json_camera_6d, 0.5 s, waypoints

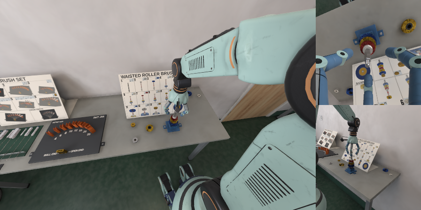R 96 28 573, 0 65 76, -76 -49 42, 65, tips 0 -39 147, 37 21 147, -34 19 146. Base. Camera 634, 0 -64 -77
{"arm": {"position": [0.096, 0.028, 0.573], "rotation": [-0.650, 0.581, -0.491, -0.760, -0.494, 0.422], "gripper": 0.065, "thumb": [0.000, -0.039, 0.147], "index": [0.037, 0.021, 0.147], "middle": [-0.034, 0.019, 0.146]}, "base": [0.000, 0.000, 0.000]}

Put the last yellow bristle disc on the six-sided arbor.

{"arm": {"position": [0.027, 0.002, 0.530], "rotation": [-0.653, 0.579, -0.488, -0.757, -0.495, 0.425], "gripper": 0.064, "thumb": [0.000, -0.040, 0.147], "index": [0.035, 0.020, 0.147], "middle": [-0.034, 0.020, 0.147]}, "base": [0.000, 0.000, 0.000]}
